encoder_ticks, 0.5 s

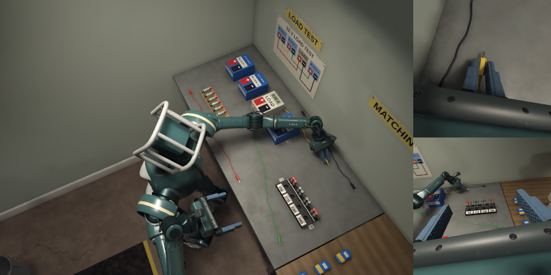R joints 85 52 -13 133 -87 89 30, 336 -155 468, 71 64 -31, 70 -70 15, 110. L joints 57 34 -23 41 -106 71 -61, 671 378 27, 49 -46 -74, -69 -72 -2, 13. Torso joints 373. Base. Camera 445 -419 1471, -25 44 -87, 93 35 -9
3017,2638,1898,3562,1059,3062,2387,110,2694,2439,1786,2514,841,2860,1349,13,373,0,0,2048

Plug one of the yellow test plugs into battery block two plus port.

3018,2637,1898,3562,1059,3062,2388,110,2454,2624,1883,2965,829,2846,1461,0,373,0,0,2048
